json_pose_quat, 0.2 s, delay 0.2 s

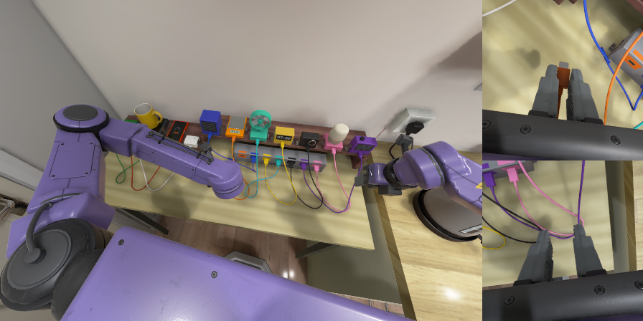R 450 -272 185, 30 4 -95, 12 -99 0, 28. L 398 192 125, 48 40 -78, 64 -77 0, 16. Base. Head 16 57. Camera 117 19 680, 52 15 -84, 28 -96 0
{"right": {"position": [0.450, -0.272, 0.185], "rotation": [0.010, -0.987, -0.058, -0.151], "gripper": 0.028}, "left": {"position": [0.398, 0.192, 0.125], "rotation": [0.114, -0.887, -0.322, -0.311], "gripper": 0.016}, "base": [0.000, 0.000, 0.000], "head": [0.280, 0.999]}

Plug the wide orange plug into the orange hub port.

{"left": {"position": [0.426, 0.133, 0.116], "rotation": [0.060, -0.921, -0.164, -0.349], "gripper": 0.000}}
